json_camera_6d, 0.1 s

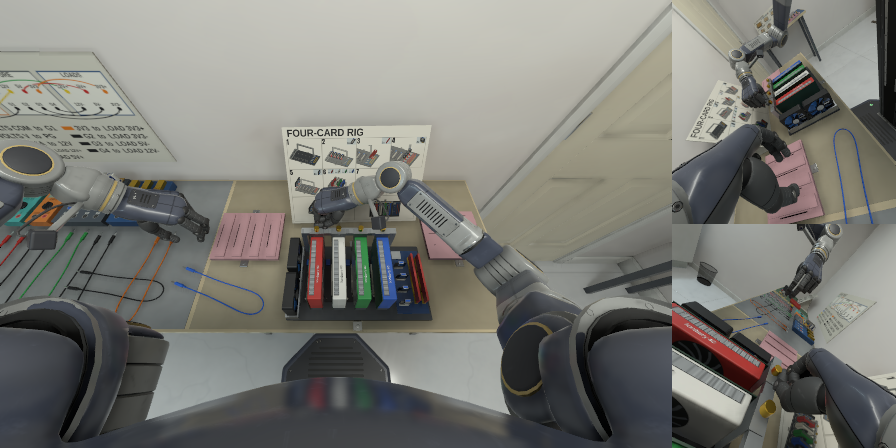R -37 0 622, -26 52 82, -97 -15 -21, 0, tips 31 66 102, 20 42 63, 5 40 64, -10 37 59, -22 37 55. L -332 28 501, 0 54 84, -98 15 -10, 39, tips 15 -20 124, 23 -73 125, 7 -74 125, -10 -40 66, -21 -39 59. Base. Head 0 57. Camera 646, 0 -54 -84
{"right": {"position": [-0.037, 0.000, 0.622], "rotation": [-0.017, 0.843, -0.538, -0.967, -0.151, -0.207], "gripper": 0.000, "thumb": [0.031, 0.066, 0.102], "index": [0.020, 0.042, 0.063], "middle": [0.005, 0.040, 0.064], "ring": [-0.010, 0.037, 0.059], "little": [-0.022, 0.037, 0.055]}, "left": {"position": [-0.332, 0.028, 0.501], "rotation": [0.176, 0.831, -0.527, -0.984, 0.148, -0.096], "gripper": 0.039, "thumb": [0.015, -0.020, 0.124], "index": [0.023, -0.073, 0.125], "middle": [0.007, -0.074, 0.125], "ring": [-0.010, -0.040, 0.066], "little": [-0.021, -0.039, 0.059]}, "base": [0.000, 0.000, 0.000], "head": [-0.001, 0.999]}

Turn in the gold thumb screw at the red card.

{"right": {"position": [-0.032, -0.004, 0.624], "rotation": [-0.002, 0.843, -0.538, -0.967, -0.139, -0.215], "gripper": 0.000, "thumb": [0.035, 0.066, 0.102], "index": [0.020, 0.042, 0.063], "middle": [0.005, 0.040, 0.064], "ring": [-0.010, 0.037, 0.059], "little": [-0.022, 0.037, 0.055]}, "left": {"position": [-0.332, 0.029, 0.500], "rotation": [0.176, 0.832, -0.526, -0.984, 0.147, -0.097], "gripper": 0.039, "thumb": [0.015, -0.020, 0.124], "index": [0.023, -0.073, 0.126], "middle": [0.007, -0.073, 0.125], "ring": [-0.010, -0.040, 0.066], "little": [-0.021, -0.039, 0.060]}, "base": [0.000, 0.000, 0.000], "head": [-0.003, 0.998]}
